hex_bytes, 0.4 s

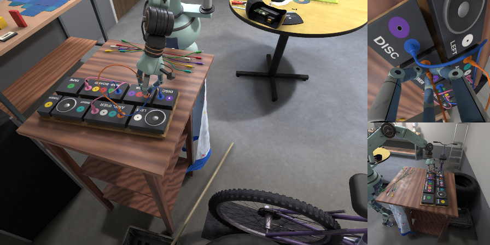R -164 540 601, -31 94 -13, -88 -33 -35, 5, tips 0 -12 144, 8 5 145, -9 5 145. Base. Camera 1478, -4 77 63, 100 5 0

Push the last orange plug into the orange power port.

7FE7D4873800800800F908008008007F080C800800800800800800800
